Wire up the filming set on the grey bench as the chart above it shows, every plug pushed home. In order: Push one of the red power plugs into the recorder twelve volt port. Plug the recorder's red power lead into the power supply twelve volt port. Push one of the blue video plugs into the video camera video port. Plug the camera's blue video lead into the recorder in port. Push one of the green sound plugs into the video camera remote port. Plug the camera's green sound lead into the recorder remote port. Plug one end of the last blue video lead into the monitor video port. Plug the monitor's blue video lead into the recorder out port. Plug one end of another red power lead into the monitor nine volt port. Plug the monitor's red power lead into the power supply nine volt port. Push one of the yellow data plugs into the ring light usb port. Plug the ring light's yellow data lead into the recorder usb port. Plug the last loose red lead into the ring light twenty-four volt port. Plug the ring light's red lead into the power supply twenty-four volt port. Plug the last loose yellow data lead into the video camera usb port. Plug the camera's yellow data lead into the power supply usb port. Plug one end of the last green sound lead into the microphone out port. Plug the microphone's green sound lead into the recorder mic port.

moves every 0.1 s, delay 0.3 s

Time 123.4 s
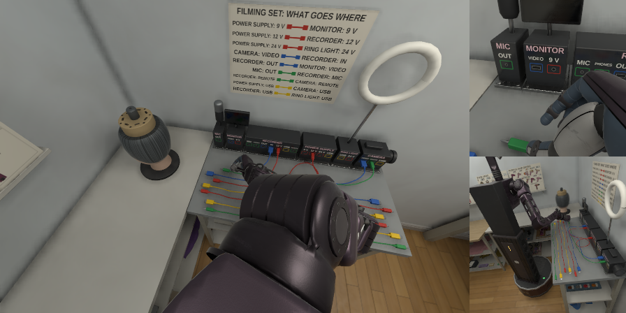C552 R504652362440576523533497595011t513523605i513556606m506537562r492534555l482533550e573605287 E441552

R498517500t500506500i501493500e492505502
R499509499
R499504499i501493500
R500502500t499505500i501493500
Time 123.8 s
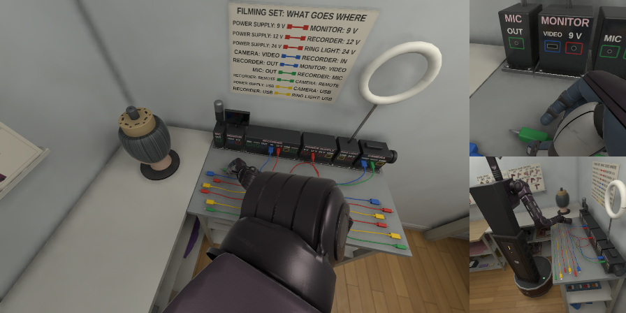C552 R499666367439576520528497596011t513523605i513556606m506537562r492534555l482533550e564611291 E441552

Rt498502499i500496499
Rt499506498i501492497m500500499
Rt499510496i502490495m500500497r500500497l500500498
hold
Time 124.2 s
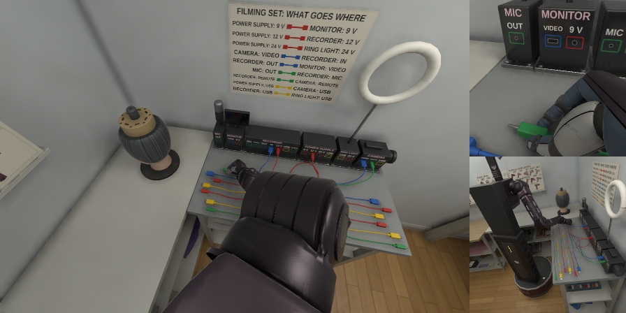C552 R499668367438576520528497596003t515527605i514549607m506537562r492534555l482533550e563611291 E441552

Rt498511497i501491497m500500497
Rm500500497r500500498l501500498
hold
hold
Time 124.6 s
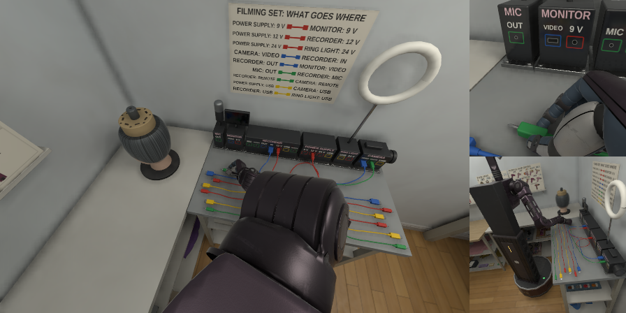C552 R499668367438576520528498596002t515527604i515547605m506537559r492534553l482533548e563611291 E441552

R500492500t499513496i502489496m500500497r500500498l500500498
R500481499500502499500i502488496
R503470498500508499500t500512496i501489496r500500498l500500498
R507464495500513500500t501508498i501493498m500501498r500501498
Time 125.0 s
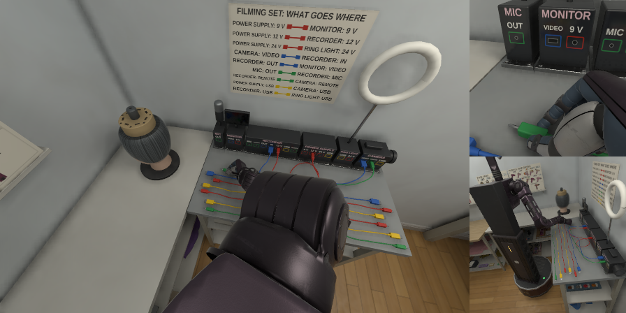C552 R499668367438576520528498596002t514527605i514547606m506537557r492534551l483533546e563611291 E441552

R511461494500517500500t501507498m500501500l500501499e503502485
R514464495500519500500t501508498i501492497e499504486
R518471496500519500500t501510497i501490496r499501500e496506486
R522478497501519500500t502511497i502489496m500500499l500501500e495506485
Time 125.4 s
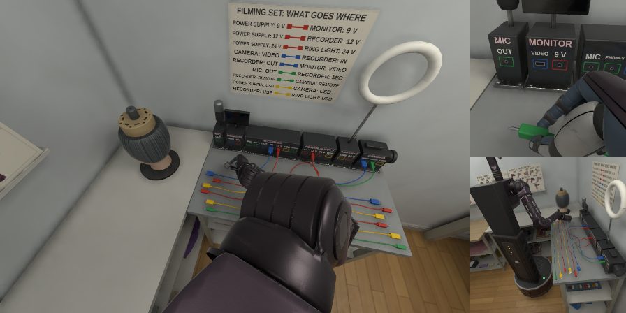C552 R501655366442577528541498591002t513528604i513548606m506537554r492534548l482533544e566610288 E441552

R529487497501519500500t502512496i502488496r500501499l500501499e496505484
R535493497500520499500t501513496r500501499e497504484
R537498498500520499500t501513496i502487495e497503485
R539501498500519500500e497503486
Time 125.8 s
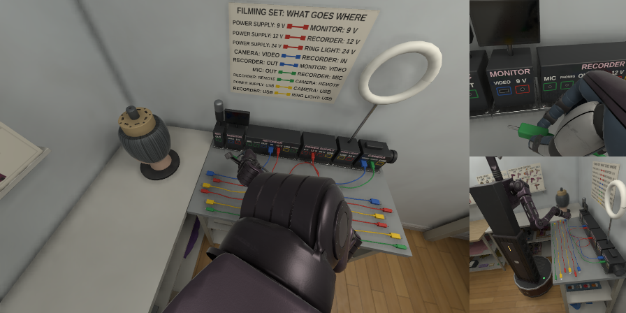C552 R510643365452576543564498577002t514528605i514548606m506538554r491535548l482534544e565612282 E441552

R539502498500519500500m500500499e497503487
R540501498500520500500e496503490
R540501498500520499500t501512497i502489496e496502492
R540502498500519499500t501513496i502488495e496502495
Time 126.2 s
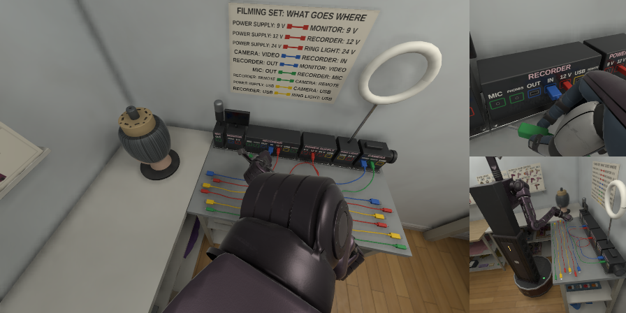C552 R525643365464577553581498559002t514528604i514547606m506538553r492536547l482535543e564613275 E441552

R539501499500519499500e496503497
R539501499500520499500e495503500
R539502499500520500500t501512496i501489496e495503503
R537504500500519500500t502513496i502487496e495503506
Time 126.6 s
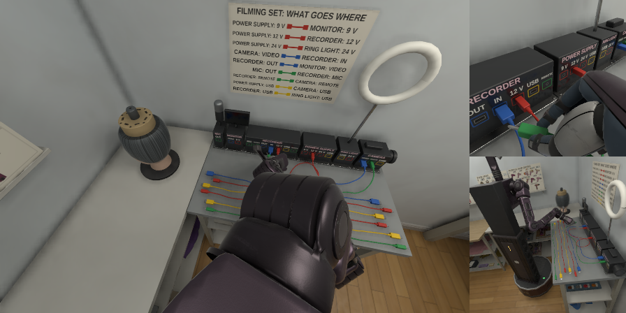C552 R545643365482577561595498531002t514528605i514548606m506538552r492536547l482535543e563614272 E441552

R533508505500519499500e489506512
R527514510500519499500i502487495e482509518
R517521514500516499500t500512496e475511522
R508524517500512499500e468512523
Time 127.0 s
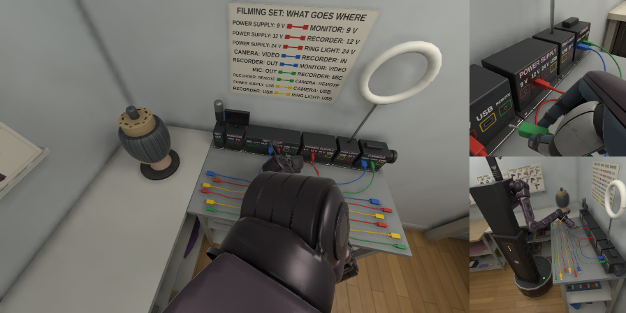C552 R562645366500577564600498503002t514529605i513548606m506538552r492536547l482535543e561615272 E441552

R502519517500508500500e469509521
R500512514500504500500e476506518
R500505508e487502510
Rt500511496i502489496
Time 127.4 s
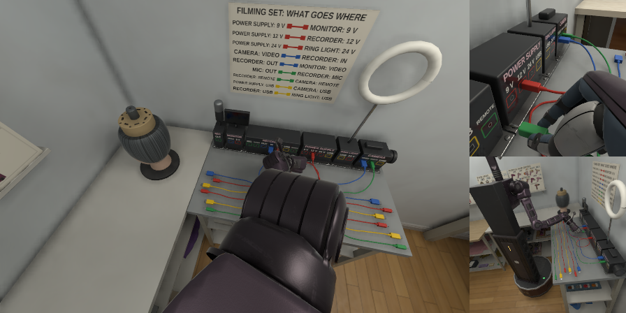C552 R569653371512577563599497484002t515528605i513548606m506538552r492536547l482535543e551619280 E441552

R499499500t499507498i501493498m500500501
Rt499506498i501494498m500500502r500500501l500500501
Rr500499502
Ri501493498m500499502l500499502
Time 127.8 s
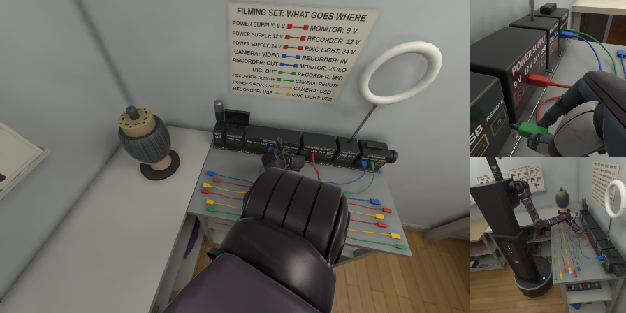C552 R570656375515577562598498480002t515528605i513548606m506538552r492536547l482535543e545621285 E441552

hold
R499499500
hold
hold
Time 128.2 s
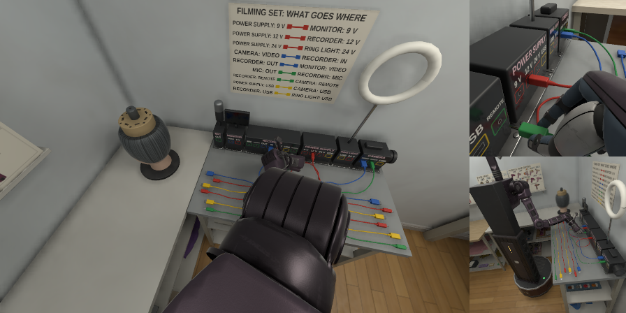C552 R570656375515577562598497480002t514528605i513548606m506537555r492535549l482534544e545621285 E441552

hold
R500499503503500499500
R501499506505499499500
R501500506505499499500
R501499505e495501503
R500499505e492502504
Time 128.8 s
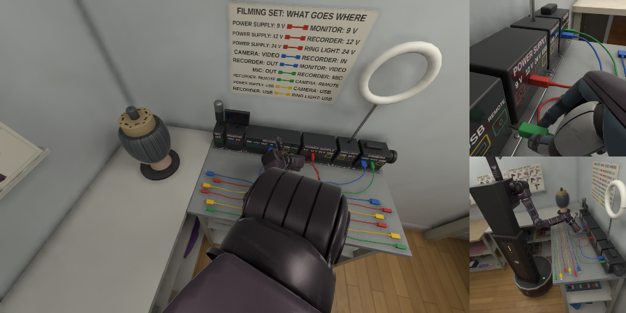C552 R570656376515576563598497480002t514528605i513548606m506537555r492535549l482534545e545621285 E441552

R500500504e492502504
hold
R499499501m500500501r500500501
Rt501508498i501491497
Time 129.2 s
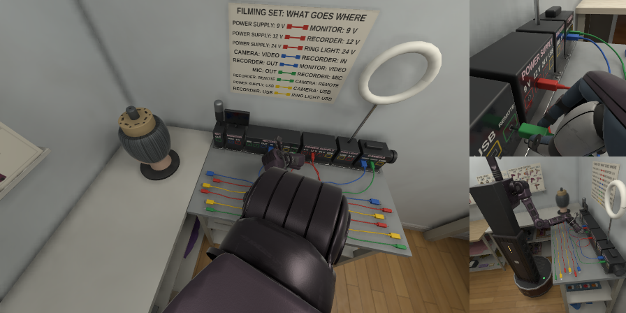C552 R570656378515573567598497481002t514528605i513548606m506537555r492535549l482534545e543621286 E441552

Rt502509497i502490496m500501499r500500499l501500499
Rt502510497i502489496r500501498l500501499
R499499502t502518494i503482493
R500500503t503527488i505474486
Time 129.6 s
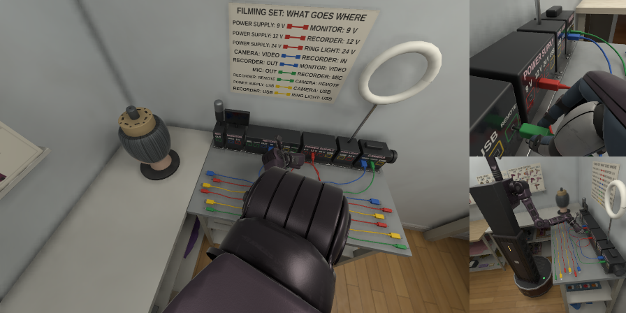C552 R570656379515573567598497481002t513528604i513548606m506537556r492535550l482534545e542621287 E441552

R499500504t504529486i505471484m500500499l500500499
R498500504i503470483r500500499
R498499504m500500499
R499499505i506471484
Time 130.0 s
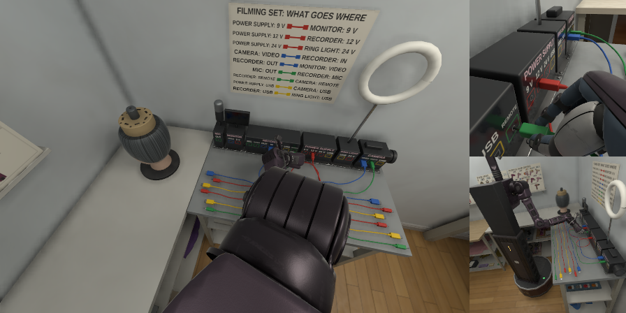C552 R571656380515573567598497481001t513529604i517548606m506538555r492536548l481535544e542621287 E441552

R499500506t506528486m500500499
R499500505
R499499505
R499499505
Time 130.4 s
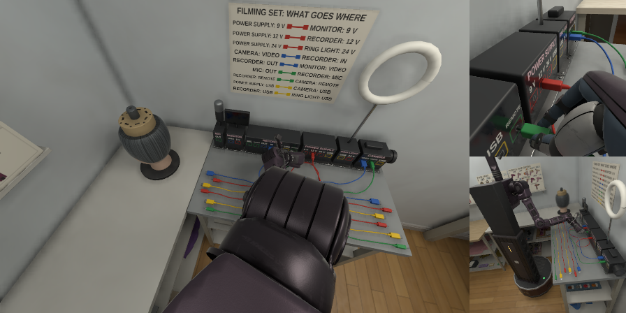C552 R571656381515573567598497481000t512530604i513548606m506538554r492536547l481535543e542621288 E441552

R499499506
R499500507
R499500507
R499499508t508527487
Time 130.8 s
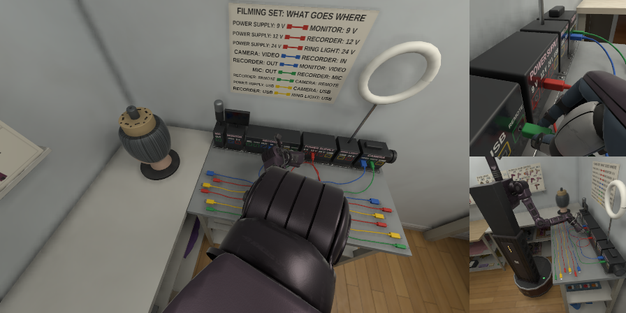C552 R571656382515573566598497480000t512530604i513548606m506538553r492536547l481535543e542621290 E441552

R499499509
R499500510
hold
R498499507
